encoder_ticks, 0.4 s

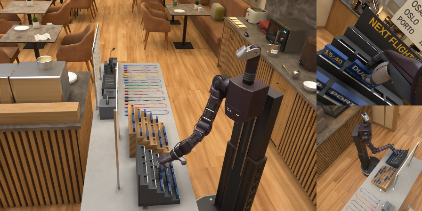R joints 14 2 -24 88 -33 -67 58, 542 -100 142, 24 -6 -97, 86 -46 24, 8, tips 13 29 105, 20 50 105, 6 49 106, -9 35 47, -18 35 42. Torso joints 906. Base. Camera 1283 876 1379, -49 -68 -54, -82 56 4
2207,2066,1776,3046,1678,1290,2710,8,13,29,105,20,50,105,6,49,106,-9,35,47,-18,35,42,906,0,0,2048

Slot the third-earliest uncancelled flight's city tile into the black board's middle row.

2226,2051,1764,2995,1650,1280,2708,8,13,28,105,20,51,105,5,51,106,-9,34,47,-18,35,42,906,0,0,2048
